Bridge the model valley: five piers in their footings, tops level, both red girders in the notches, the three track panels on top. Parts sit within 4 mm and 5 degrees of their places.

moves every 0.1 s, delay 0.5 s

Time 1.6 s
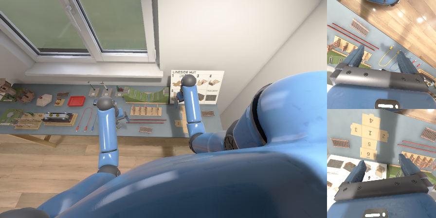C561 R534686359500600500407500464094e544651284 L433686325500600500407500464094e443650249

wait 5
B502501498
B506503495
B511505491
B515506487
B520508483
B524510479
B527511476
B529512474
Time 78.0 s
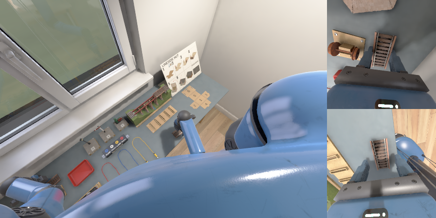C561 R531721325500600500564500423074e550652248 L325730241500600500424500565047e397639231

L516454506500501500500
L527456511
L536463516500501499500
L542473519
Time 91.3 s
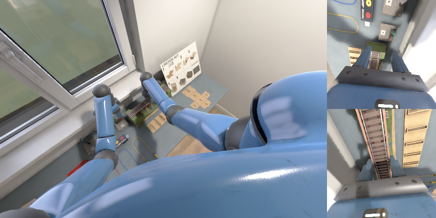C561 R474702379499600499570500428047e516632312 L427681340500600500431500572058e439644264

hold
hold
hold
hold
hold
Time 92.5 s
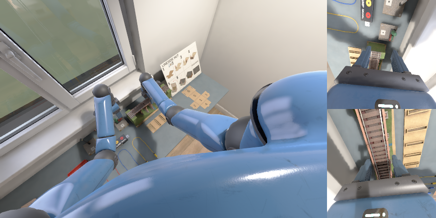C561 R474702379500600500570500428058e516633312 L427681340500600500431500572058e439644264

R521473466
R516480474
R511487483
R505494492
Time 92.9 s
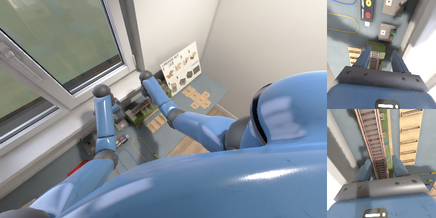C561 R477694375500600500570500428058e519637307 L427681340500600500431500572058e439644264

hold
R500500500
hold
hold
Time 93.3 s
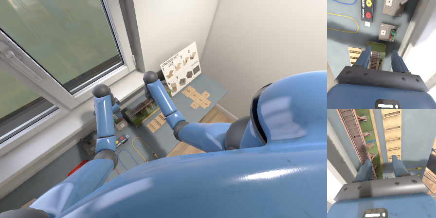C561 R485682362500600501570501428058e525644297 L427681340500600501431499572058e439644264

hold
hold
hold
hold
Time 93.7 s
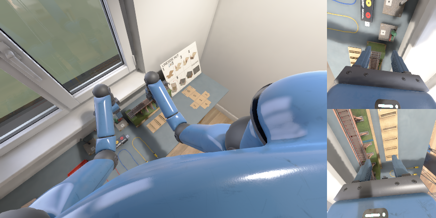C561 R486681360500600500570500428058e526645295 L427681340500600500431500572058e439644264

hold
hold
hold
hold
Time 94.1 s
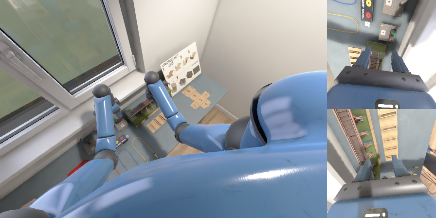C561 R486681360500600500570500428058e526645295 L427681340500600501431499572058e439644264

hold
hold
hold
hold
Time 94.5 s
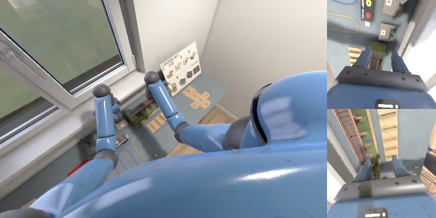C561 R486681360500600500570500428058e526645295 L427681340500600500431500572058e439644264

done
